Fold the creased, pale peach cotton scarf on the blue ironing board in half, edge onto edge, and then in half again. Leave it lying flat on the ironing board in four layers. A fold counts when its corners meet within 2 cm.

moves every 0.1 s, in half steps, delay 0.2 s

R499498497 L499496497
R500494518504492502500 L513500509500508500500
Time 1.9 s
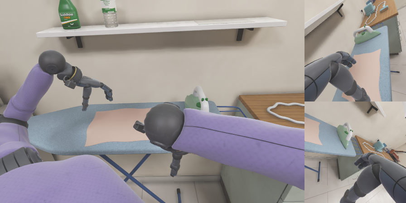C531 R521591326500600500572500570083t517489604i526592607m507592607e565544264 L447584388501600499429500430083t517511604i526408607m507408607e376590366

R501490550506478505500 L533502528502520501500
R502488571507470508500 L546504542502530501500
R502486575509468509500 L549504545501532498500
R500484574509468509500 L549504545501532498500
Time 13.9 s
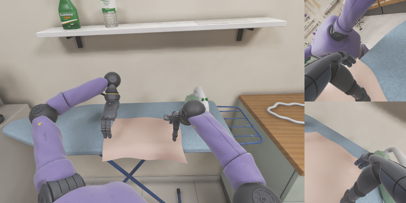C531 R521623393479598505504496600083t517489604i526592607m507592607e552595297 L451622399500600507505493600083t517511604i526407606m507407606e396591380

R500502500 L500502496499500502500
R503514508 L504520497496500500500
R503530513 L505536498493500501500
R502538510499500497500 L504544500493500501500
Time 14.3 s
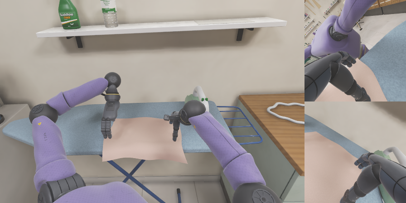C531 R521625394479598505504496600083t517489604i526592607m507592607e551596298 L451625399500600505505495600083t517511604i526407606m507407606e397591380

R501536503 L504540497493500501500
R499526497 L502528496494500499500
R500518496498500499500 L499516497494500499500
L499508497
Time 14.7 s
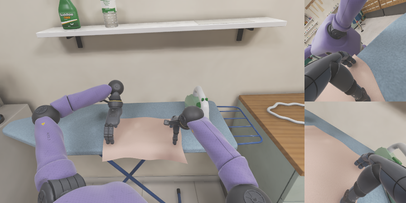C531 R521632396480598504504497600083t517489604i526592607m507592607e550600299 L452633399500600499505501600083t517511604i526408606m507408606e397593381

Li500500501m500500501
Li500500501m500500501
hold
hold
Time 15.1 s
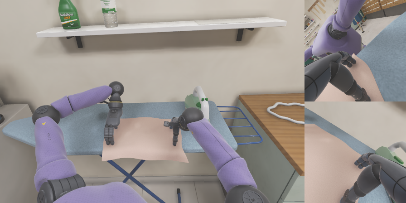C531 R521632396481598503504497600083t517490604i526592606m507592606e549600299 L452633399500600498505502600083t517511604i526408607m507408607e398593382

Lt499500500
Rt500499499
hold
Rt500498499
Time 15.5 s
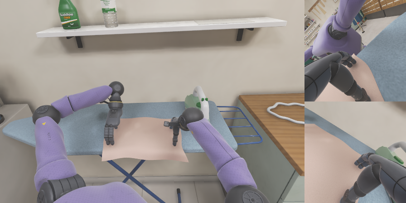C531 R521632396481598503504497600083t517489604i526592606m507592606e549600299 L452633399500600498505502600083t517511604i526408607m507408607e398593382

Rt500499500m500499500
hold
Lt499499500i500499500m500499500
hold
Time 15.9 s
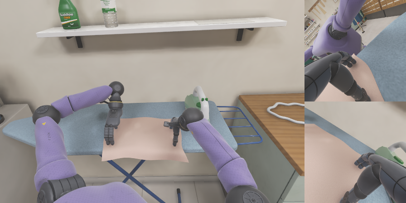C531 R521632396481598504504497600083t517489604i526592606m507592606e549600299 L452633399500600498505502600083t517511604i526408607m507408607e398593382

Rt500506501i500494500m500494500 Lt499495502i500505500m500505500
Rt500504501 L499504497t500490502
R500502496t500506501
Rt500510502i500494501m500498501 Lt500494501i500506500m500506500
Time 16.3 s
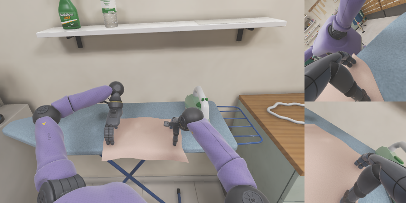C531 R521632396481598503504497600083t517490604i526590606m507590606e549600299 L452633399500600498505502600083t517511604i526409606m507409606e398593382

Ri500493501 Lt500493501
Rt499509501 Li500506500m500506500
Ri500494500 Li500502501m500507501
Rt499507500 L500502500m500507501
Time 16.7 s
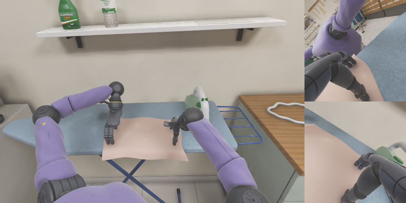C531 R522632396481598503504497600078t517494605i526588606m507588606e549600299 L452633399500600498505502600079t517506604i526412606m507412606e398593382

Rt499507500 Lt500497502
Rt499507500 Lt500499501
Rt499507500i500499500 Lt500499500
Rt499507500
